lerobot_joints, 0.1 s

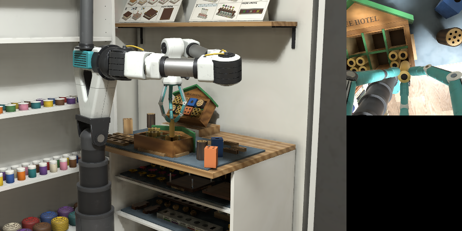R joints 88 62 -74 141 -83 97 19, 280 -171 1005, 3 3 -100, -50 -87 -4, 17, tips 0 -15 199, 13 7 200, -13 8 199. Torso joints 356. Base. Camera -899 -1743 1370, 59 79 -18, 80 -60 0
{"j1.pos": 87.9, "j2.pos": 61.9, "j3.pos": -74.4, "j4.pos": 141.0, "j5.pos": -83.2, "j6.pos": 97.0, "j7.pos": 19.2, "grip.pos": 10, "thumb_x.pos": 0.0, "thumb_y.pos": -14.6, "thumb_z.pos": 198.8, "index_x.pos": 12.7, "index_y.pos": 7.4, "index_z.pos": 199.5, "middle_x.pos": -13.1, "middle_y.pos": 7.8, "middle_z.pos": 199.2, "t1.pos": 356.0, "forward.pos": 0.0, "left.pos": 0.0, "turn_left.pos": 0.0}

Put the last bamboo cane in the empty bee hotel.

{"j1.pos": 87.1, "j2.pos": 61.8, "j3.pos": -74.9, "j4.pos": 140.9, "j5.pos": -84.5, "j6.pos": 96.5, "j7.pos": 19.1, "grip.pos": 1, "thumb_x.pos": 0.0, "thumb_y.pos": -4.3, "thumb_z.pos": 195.3, "index_x.pos": -1.6, "index_y.pos": -1.4, "index_z.pos": 193.9, "middle_x.pos": 1.6, "middle_y.pos": 0.5, "middle_z.pos": 193.3, "t1.pos": 356.0, "forward.pos": 0.0, "left.pos": 0.1, "turn_left.pos": 0.0}
